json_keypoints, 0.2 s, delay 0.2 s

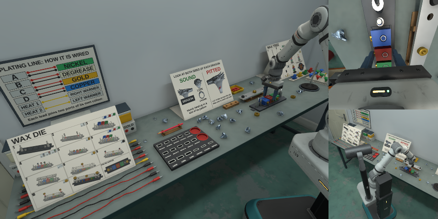R 39 -524 53, 0 0 -100, 44 -90 0, 54. Base. Camera 722 513 670, 1 -85 -53, -100 4 -9
{"arm": {"points": [38.6, -524.0, 172.9, 22.3, -490.8, 52.9, 54.9, -557.5, 52.9]}, "base": [0.0, 0.0, 0.000]}

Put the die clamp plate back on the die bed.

{"arm": {"points": [51.7, -554.4, 202.7, 33.1, -516.7, 82.6, 70.2, -592.5, 82.8]}, "base": [0.2, 0.0, 0.000]}
